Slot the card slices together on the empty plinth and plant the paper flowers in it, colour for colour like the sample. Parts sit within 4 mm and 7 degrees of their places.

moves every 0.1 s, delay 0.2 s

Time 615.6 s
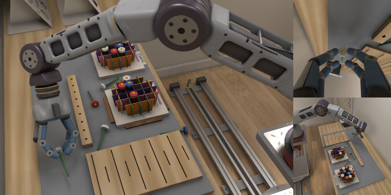C544 R447674378510584447578527557020t519484647i518520647m482515646r482485646e525582396

R545482541506480533500
R545483540511480531500
R545482540514480530500
R544482539518480527500
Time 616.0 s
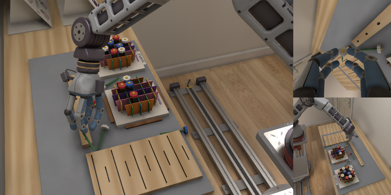C544 R463667394485584448542553574020t519484647i518520647m482515646r482485646e544559403

R543483540521480525500
R543482539524481521500
R542482539526481518500
R538486535526482513500
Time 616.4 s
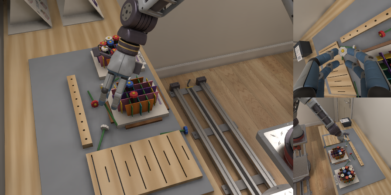C544 R480660411464585461500542591019t519484647i518520647m482515646r482485646e564543404

R532492530524484509500
R521501520516489505500
R511509510508495502500
R503511503
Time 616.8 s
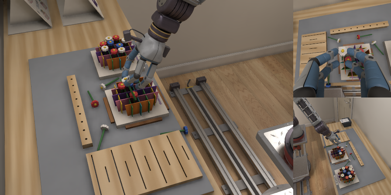C544 R495654426453586480472506596019t519484647i518520647m482515646r482485646e581534402

R501506500
hold
hold
hold
